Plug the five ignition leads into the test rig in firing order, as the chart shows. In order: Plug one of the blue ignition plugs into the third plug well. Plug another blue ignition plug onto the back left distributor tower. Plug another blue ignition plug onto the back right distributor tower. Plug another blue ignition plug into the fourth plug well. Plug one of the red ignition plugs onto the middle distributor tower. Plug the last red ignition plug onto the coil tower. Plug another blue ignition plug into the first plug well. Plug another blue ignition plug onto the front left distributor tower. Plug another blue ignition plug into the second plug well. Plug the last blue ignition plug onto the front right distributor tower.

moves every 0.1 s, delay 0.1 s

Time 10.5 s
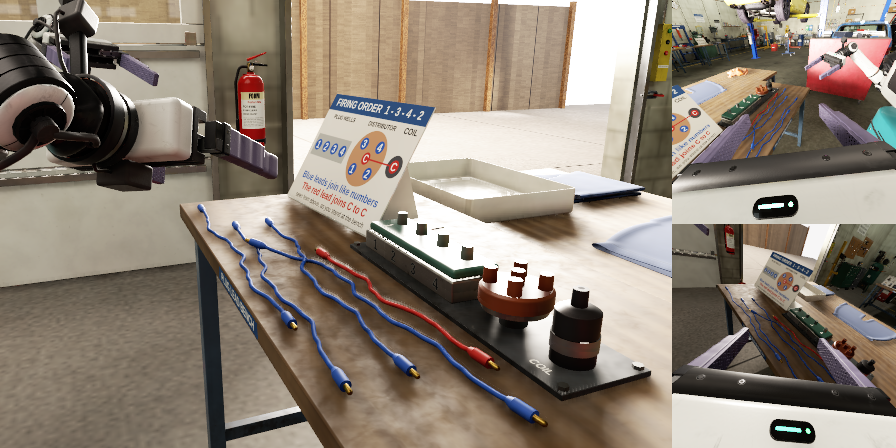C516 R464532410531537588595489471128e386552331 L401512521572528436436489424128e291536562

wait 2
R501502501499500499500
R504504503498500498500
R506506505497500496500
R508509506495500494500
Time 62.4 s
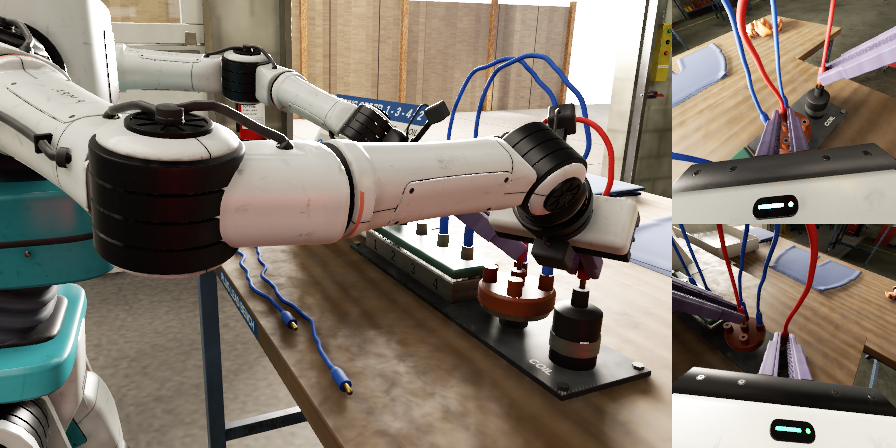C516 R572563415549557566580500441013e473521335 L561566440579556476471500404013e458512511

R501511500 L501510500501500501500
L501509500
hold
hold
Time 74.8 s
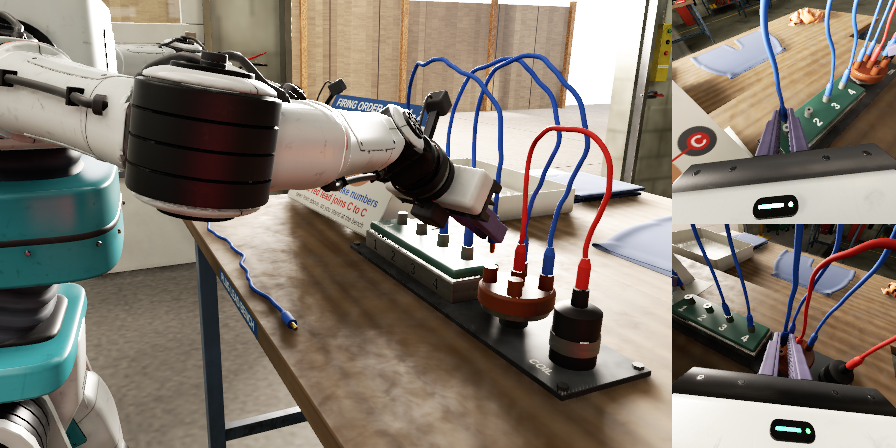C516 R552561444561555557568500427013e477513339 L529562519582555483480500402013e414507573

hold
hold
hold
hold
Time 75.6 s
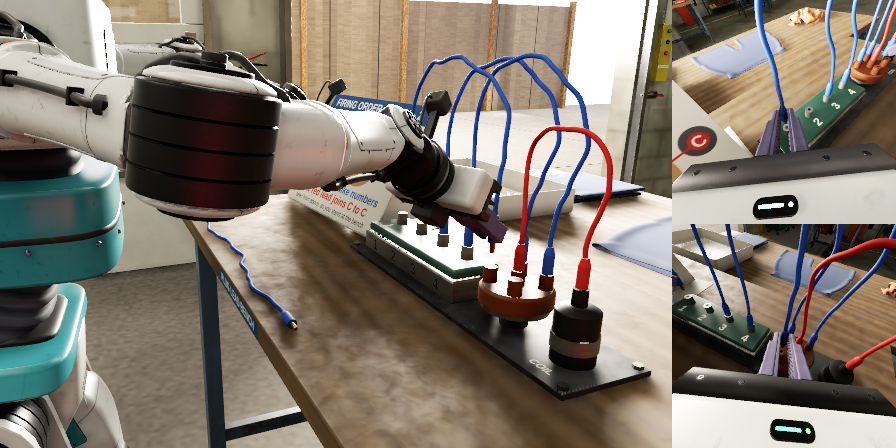C516 R552561444561555557568500427013e477514339 L529563520581555483480500402013e414507573

R501508500 L501508499
R501508500 L500509499
R500507500 L500508500
R499507501 L500507500e502500499
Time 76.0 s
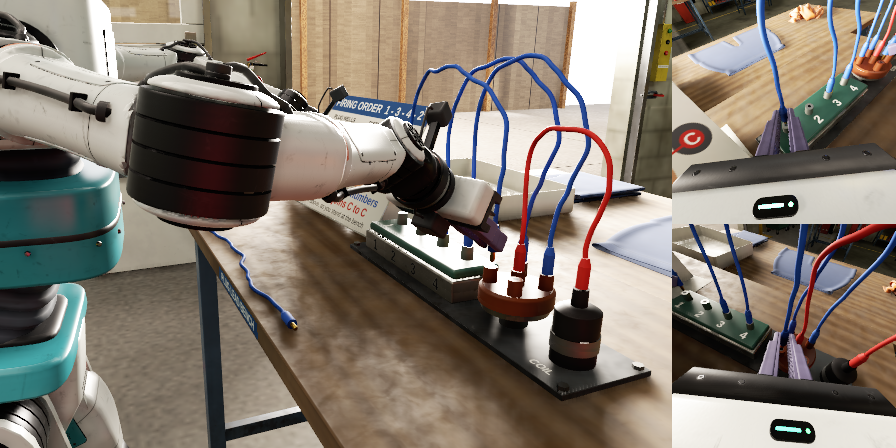C516 R552565444561555557568500427013e477515339 L529566519581556483480500402013e415509573

R499508501 L500507500e502500499
R500508500e501501501 L500508500e500504499
R500508500 L499509500
R500510500 L500510501500500501500
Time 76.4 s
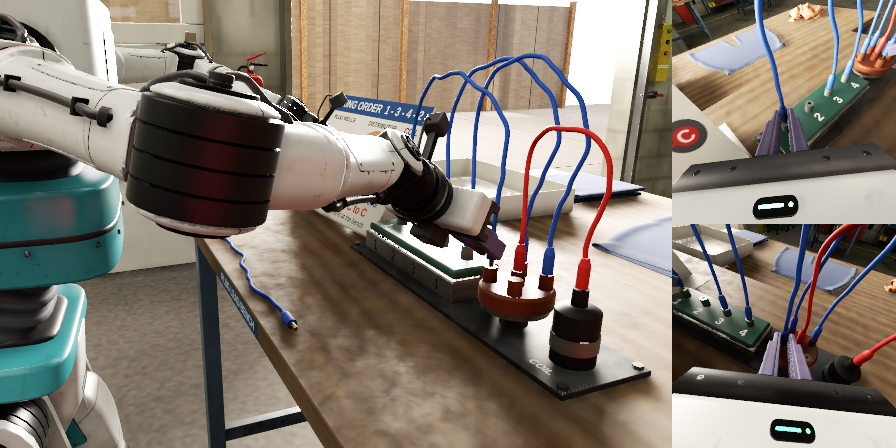C516 R552567444561555557568500427013e478516340 L529568519582555483479500402013e416510573

L500510501
hold
hold
hold
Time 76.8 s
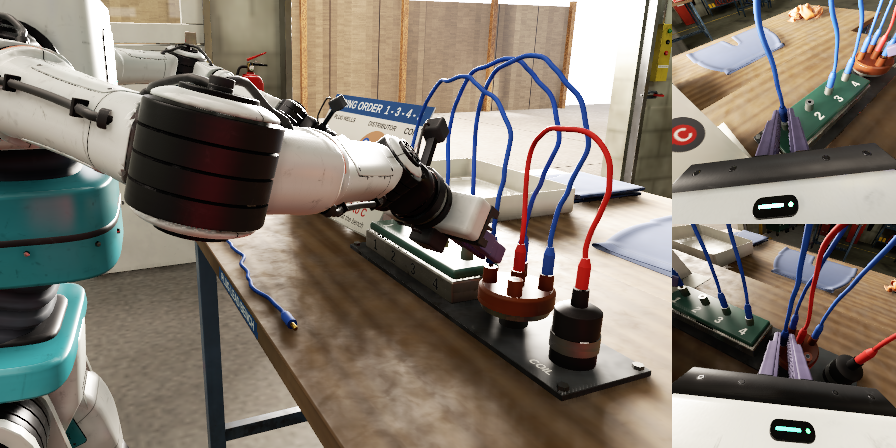C516 R552568444561554557568500427013e477517340 L529569519582555483479500402013e416511573

hold
R500510500500500500500 L499510501500500500500
R500514500501500499500 L499514501500500499500
R500516500 L499516501
R500516500498500503500 L500516501500499504500
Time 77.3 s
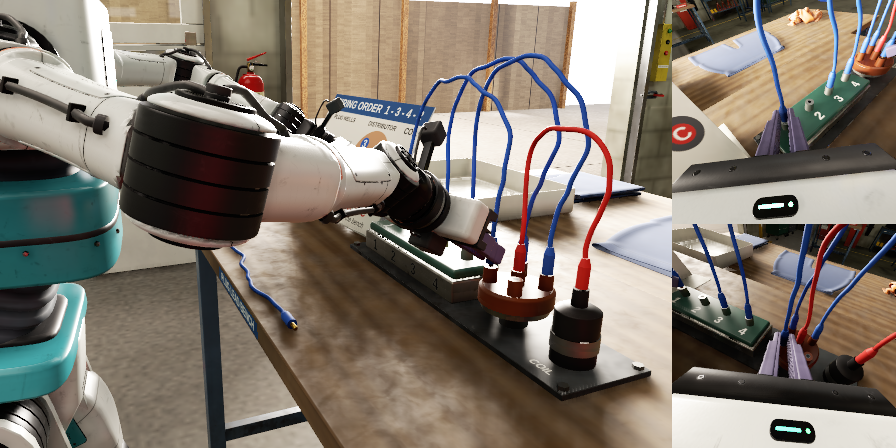C516 R552569444563551559569499427013e477519339 L529570519584552482479501402013e414514573

R501516500497500505500 L500516501501499506500
R501514500496500505500 L500513501501500506500
R501512500496500505500 L500512501501500506500
R501512500496501505500 L501511501501500506500
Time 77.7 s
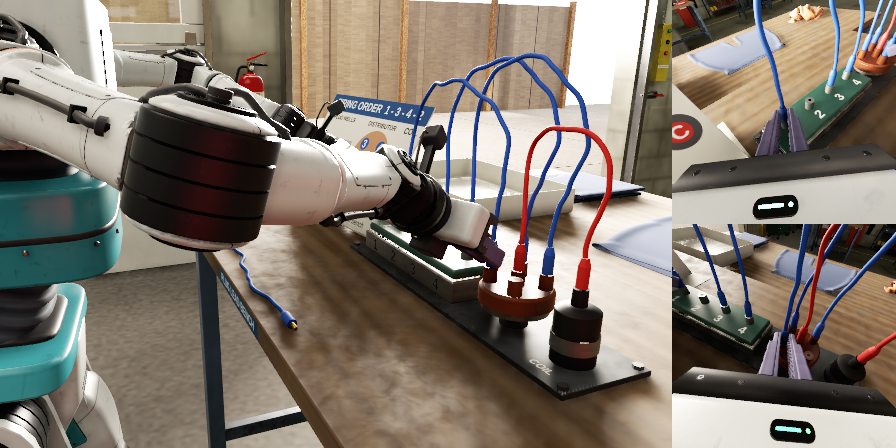C516 R552570444561554558569500427013e478518340 L529571519582555483479500402013e416512572

R501508500498501503500 L500507501500500504500
R500503500500500501500 L500503501500499501500
R500500500500500500500 L500500501500499500500
R500498500500500500500 L500497501500500500500
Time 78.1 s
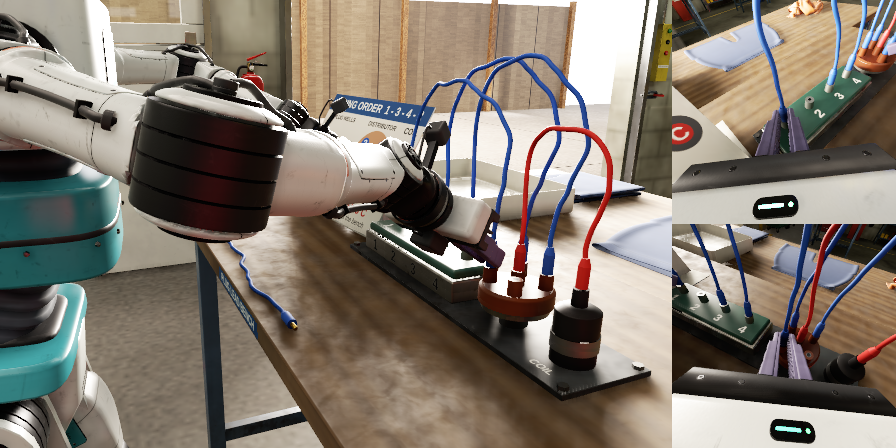C516 R552570444560556557569500427013e478517340 L529571519581557483480500402013e416511572

hold
hold
R500498500500500499515 L500497501500500499515
hold
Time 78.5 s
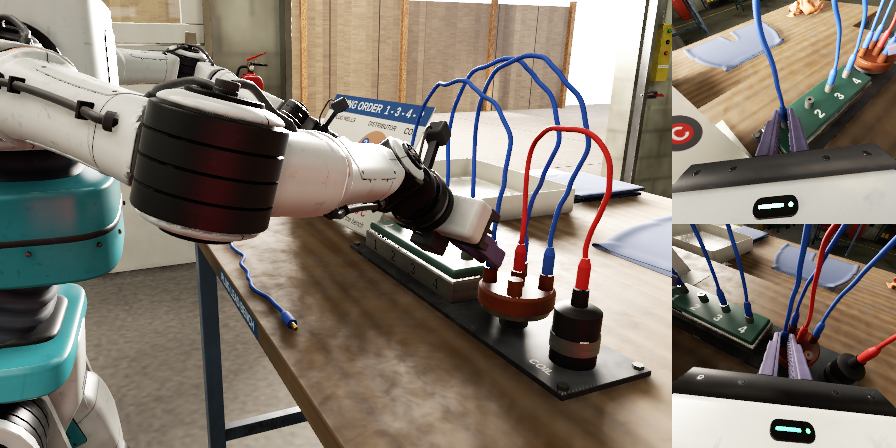C516 R552570444560556557569500427013e478517340 L529571519580557483479500402013e416510572

hold
hold
hold
hold
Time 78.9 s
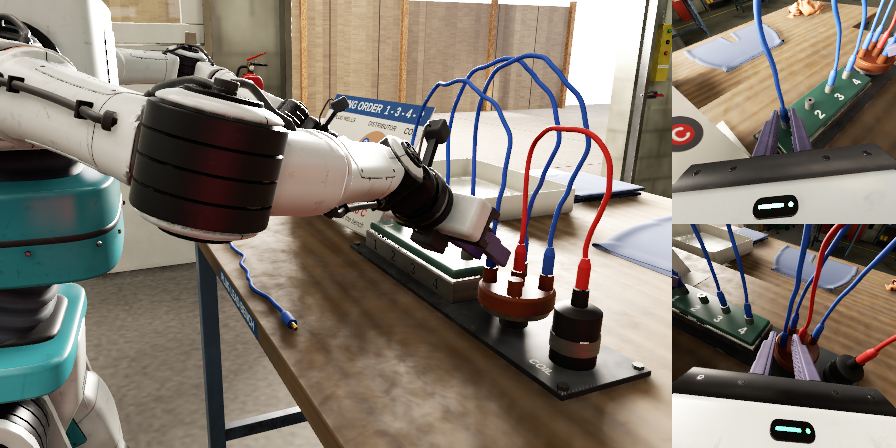C516 R552569444561555557569500427028e478517340 L529570520581557483479500402028e416510573

R500501499 L498502500
R495499494 L493500501
R488497489 L485498502
R479495483499499501500 L475496503501500501500e482495508
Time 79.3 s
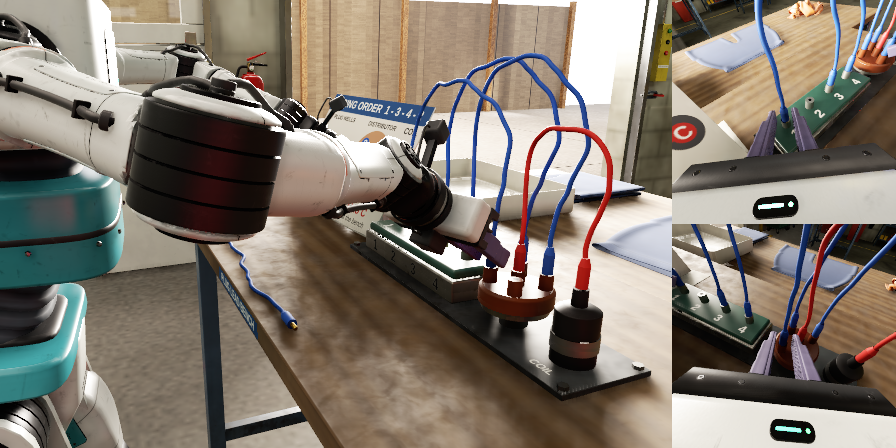C516 R550569442561555557569500427028e475517337 L527570520581557483479500402028e413510574

R473494479496498501500 L468494503502501503500e477489510
R469493480491495502500 L464493500505504506500
R466494483486492503500 L463494497508506510500
R467496487484491504500e493483493 L463496497510507513500e489474502
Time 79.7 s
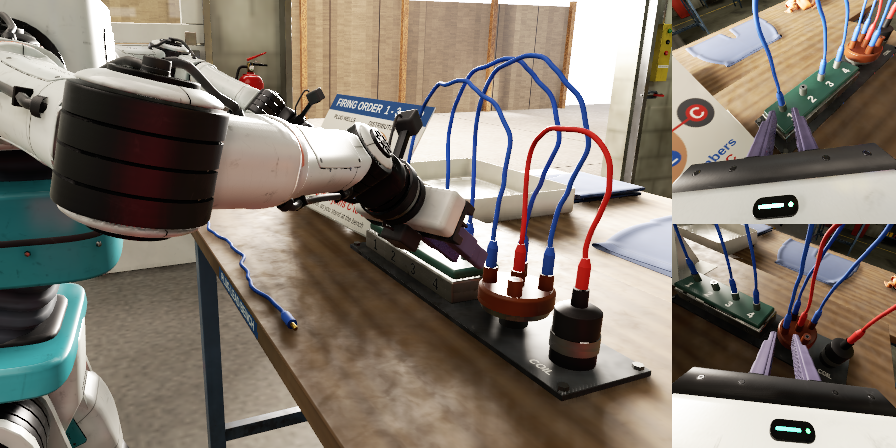C516 R538566434557562554572494431028e468511329 L513567521576562483476504403028e404504577

R469498489484491504500e498485497 L464498498510508513500e492475500
R471499493484491504500 L465500504510508513500
R473502496484490504500 L465502512510507513500
R476504500483490504500 L465504518510507513500
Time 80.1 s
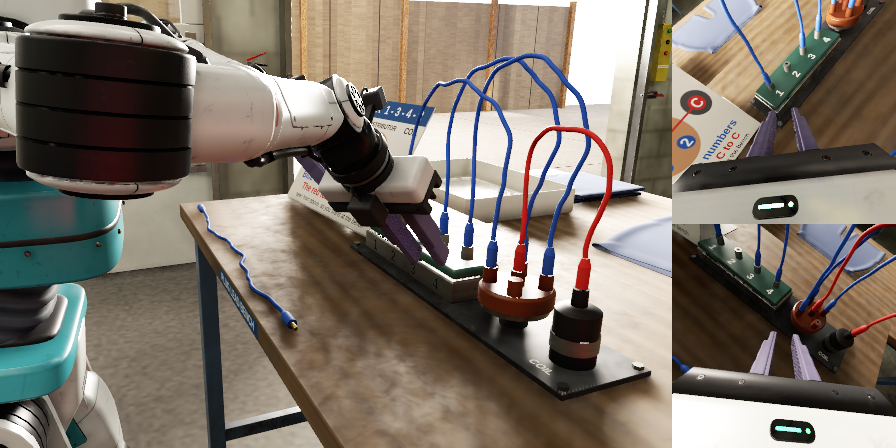C516 R525565430546576545581483444028e468506329 L497566522562577487464513408028e398496578

R478505503483491504500 L464505523510508514500
R480507505484491503500 L464507528510508514500
R480508505484491503500 L464508531511507513500
R481508505484491504500 L464509532511507513500
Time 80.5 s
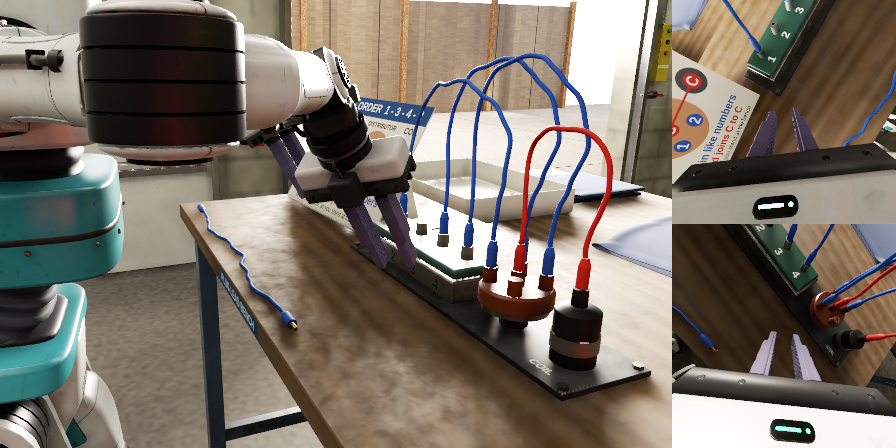C516 R515567431537588530589476462028e477503338 L481568532545589493451519415028e389496579

R481508506484492504500 L465508532510507513500
R481508506485492503500 L465508533510507513500e483500501
R481507506485491503500e518489534 L464508534510507513500
R481507505484491504500 L464507534510507513500
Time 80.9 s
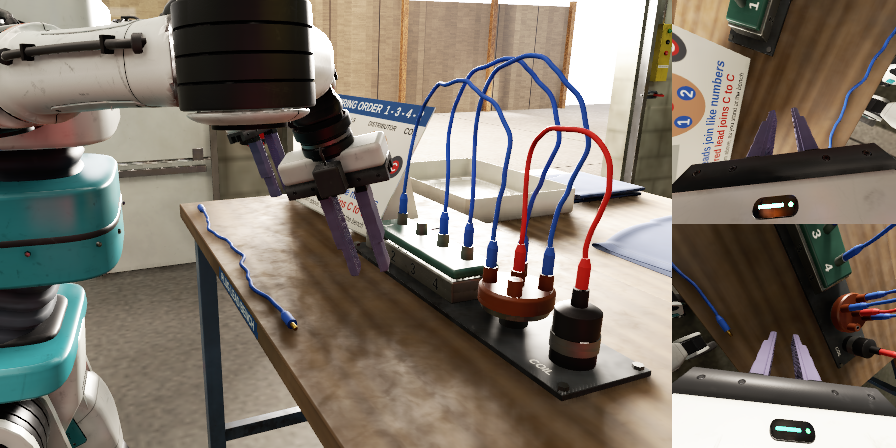C516 R507571433529595513594474480028e486499352 L466571547528596504438521424028e381497580

R482507505484491504500 L465507534511507513500
R481507506484491503500 L465506533511507513500
R481506506484492503500 L465506533510507513500
R482506505485492503500 L465506534510507513500
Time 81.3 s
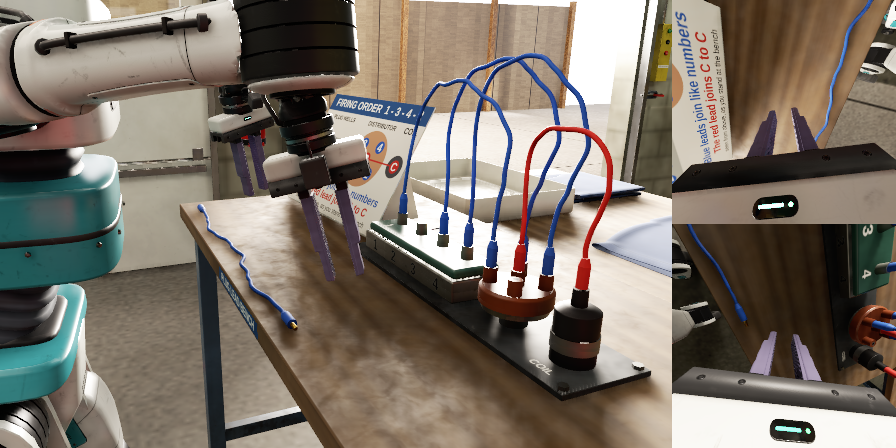C516 R498574436524597493597476500028e492497370 L450574561511598516427519435028e374501580

R482506505485491504500 L465506534511507513500
R482506505485491504500 L465505533511507513500
R482505506484491503500 L465505534511507513500
R482505506484491503500 L465505534510507513500
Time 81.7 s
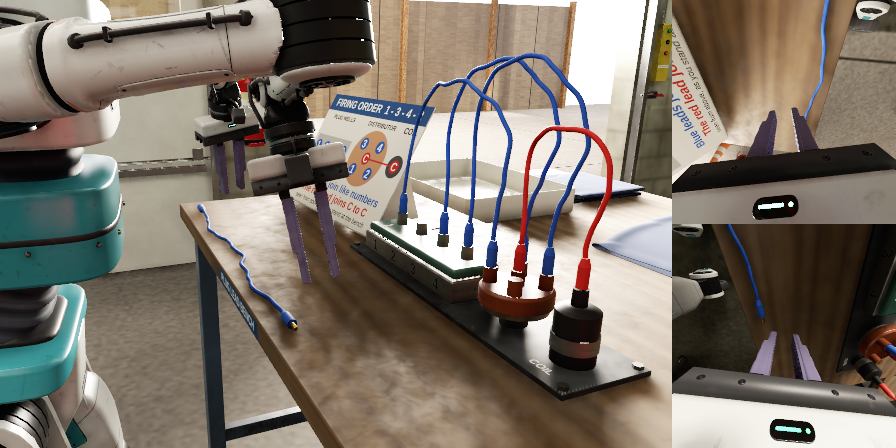C516 R491576438521594473597483518028e494496388 L435577576495595531417513446028e367506579

R482505506485491503500e496496545 L465505533510507513500
R482505505485491503500e491486547 L466504533511507512500
R483504506485492503500e488485546 L468503532511507511500
R487503505489494503500e490493533 L474503525508505509500
